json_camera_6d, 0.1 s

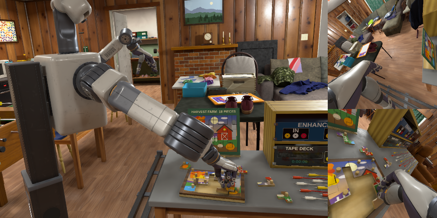R 241 295 1061, 9 96 26, 94 -17 30, 1, tips 15 39 125, 25 53 125, 6 57 126, -10 42 58, -22 42 52. L -97 -214 1522, 6 97 25, -82 19 -55, 96, tips 15 12 123, 21 -106 124, 4 -106 125, -13 -107 122, -28 -104 102. Base. Camera 611, -6 -97 -25
{"right": {"position": [0.241, 0.295, 1.061], "rotation": [-0.331, -0.221, 0.917, 0.939, -0.169, 0.298], "gripper": 0.001, "thumb": [0.015, 0.039, 0.125], "index": [0.025, 0.053, 0.125], "middle": [0.006, 0.057, 0.126], "ring": [-0.010, 0.042, 0.058], "little": [-0.022, 0.042, 0.052]}, "left": {"position": [-0.097, -0.214, 1.522], "rotation": [0.575, 0.170, -0.800, -0.816, 0.189, -0.546], "gripper": 0.096, "thumb": [0.015, 0.012, 0.123], "index": [0.021, -0.106, 0.124], "middle": [0.004, -0.106, 0.125], "ring": [-0.013, -0.107, 0.122], "little": [-0.028, -0.104, 0.102]}, "base": [0.000, 0.000, 0.000]}

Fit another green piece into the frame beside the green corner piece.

{"right": {"position": [0.239, 0.296, 1.062], "rotation": [-0.362, -0.187, 0.913, 0.925, -0.193, 0.327], "gripper": 0.000, "thumb": [0.016, 0.047, 0.122], "index": [0.023, 0.049, 0.124], "middle": [0.006, 0.051, 0.123], "ring": [-0.010, 0.041, 0.058], "little": [-0.021, 0.042, 0.052]}, "left": {"position": [-0.097, -0.214, 1.522], "rotation": [0.575, 0.170, -0.800, -0.816, 0.189, -0.546], "gripper": 0.096, "thumb": [0.015, 0.012, 0.123], "index": [0.021, -0.106, 0.124], "middle": [0.004, -0.106, 0.125], "ring": [-0.013, -0.107, 0.122], "little": [-0.028, -0.104, 0.102]}, "base": [0.000, 0.000, 0.000]}
